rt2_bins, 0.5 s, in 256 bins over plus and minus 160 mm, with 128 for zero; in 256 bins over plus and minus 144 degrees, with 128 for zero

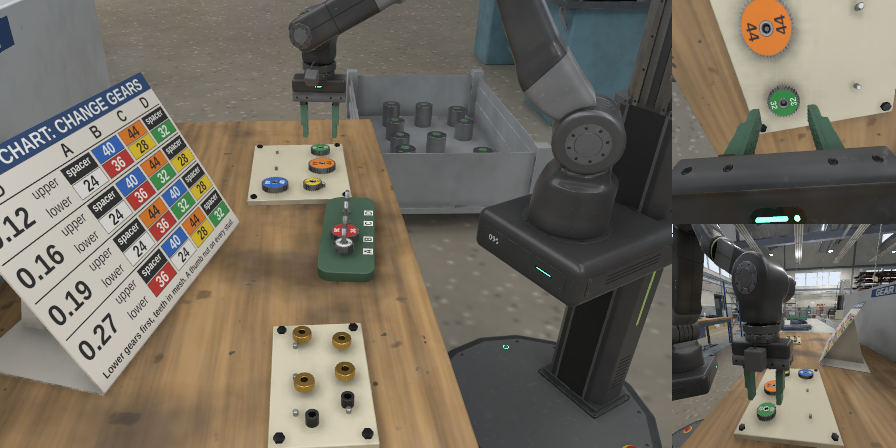R 361 -442 63, 0 0 -100, 84 -54 0, 52. Camera 924 622 529, -43 -75 -50, -87 49 0

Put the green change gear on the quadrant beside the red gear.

0 129 130 101 128 128 128 135
